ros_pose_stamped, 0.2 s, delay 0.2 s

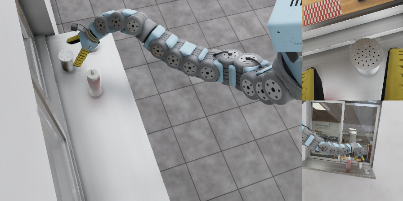R 680 -526 130, 70 0 -72, 1 -100 0, 92. Base. Camera 689 238 1260, -21 -37 -91, -94 32 9
pose: {position: {x: 0.6805, y: -0.5262, z: 0.1297}, orientation: {x: 0.927, y: 0.003, z: 0.376, w: 0.000}}
gripper: {position: 0.0919}
base: {forward: 0.0000, left: 0.0000, turn_left: 0.000}

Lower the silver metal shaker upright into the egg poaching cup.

pose: {position: {x: 0.6846, y: -0.5406, z: 0.1274}, orientation: {x: 0.926, y: -0.031, z: 0.376, w: 0.014}}
base: {forward: 0.0002, left: 0.0000, turn_left: 0.000}
